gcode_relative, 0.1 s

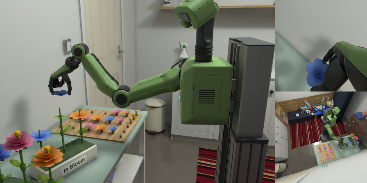R 695 -132 286, 0 2 -100, 100 4 0, 43, tips 15 6 124, 15 85 125, 6 44 70, -10 40 63. Base. Camera 216 944 643, 10 -95 -30, -99 -10 -1

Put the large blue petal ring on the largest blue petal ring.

G91 G1 X-0.1 Y0.4 Z0.3 A0.0 B0.0 C0.0 S27.6
M100 (base) 0.0 0.0 2.1
